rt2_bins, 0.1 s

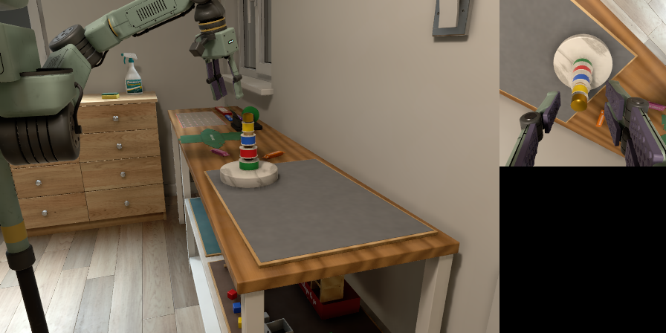R 620 199 261, 23 12 -97, -58 81 -4, 51. Base. Camera 382 -722 369, 29 91 -31, 95 -31 -2

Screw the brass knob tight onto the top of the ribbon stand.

1 128 128 128 128 128 128 147 128 128 128
